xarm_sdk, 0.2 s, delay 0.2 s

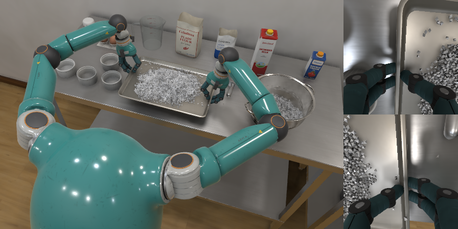R 533 -224 967, 1 17 -98, -1 -98 -17, 2, tips 0 -4 143, 12 14 147, -12 15 147. L 585 147 968, 0 -18 -98, -2 -98 18, 2, tips 0 8 144, 12 -11 147, -12 -12 147. Camera -303 -300 1866, 60 17 -78, 30 -95 2
right.set_servo_cartesian([533.3, -223.7, 967.0, -169.9, -0.4, -0.7])
right.set_gripper_position(10)
right.move_thumb(0.0, -4.0, 143.3)
right.move_index(11.5, 14.3, 146.6)
right.move_middle(-11.5, 14.8, 146.5)
left.set_servo_cartesian([585.4, 147.4, 967.6, 169.7, 0.0, -1.1])
left.set_gripper_position(14)
left.move_thumb(0.0, 7.7, 144.0)
left.move_index(11.5, -11.5, 146.6)
left.move_middle(-11.5, -11.6, 146.6)

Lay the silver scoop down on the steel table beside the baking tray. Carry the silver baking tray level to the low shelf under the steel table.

right.set_servo_cartesian([494.5, -174.2, 1003.7, -169.9, -0.4, -0.2])
right.set_gripper_position(0)
right.move_thumb(0.0, 6.9, 138.0)
right.move_index(11.5, -0.7, 140.5)
right.move_middle(-11.5, -0.4, 140.4)
left.set_servo_cartesian([542.1, 196.2, 1002.6, 169.8, 0.1, -1.0])
left.set_gripper_position(0)
left.move_thumb(0.0, -4.4, 138.0)
left.move_index(11.5, 3.9, 139.9)
left.move_middle(-11.5, 3.5, 140.1)
